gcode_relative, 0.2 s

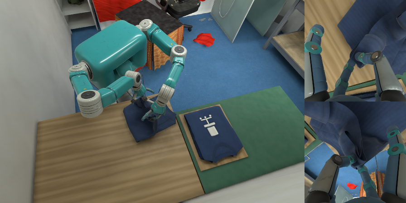R 327 -64 185, 17 14 -98, -92 37 -10, 0, tips 0 -5 121, 75 0 122, 0 7 125, -76 0 122. L 467 -116 186, -7 -37 -93, -93 36 -7, 0, tips 0 8 121, 75 0 122, 0 -4 124, -75 0 122. Base. Camera 760 -451 1132, -34 37 -86, 74 67 0

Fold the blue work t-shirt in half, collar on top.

T1 G91 G1 X5.2 Y12.6 Z-14.5 A-1.3 B0.4 C0.0 S0.0
T2 G91 G1 X4.7 Y12.7 Z-15.1 A0.5 B-0.1 C-0.4 S0.0
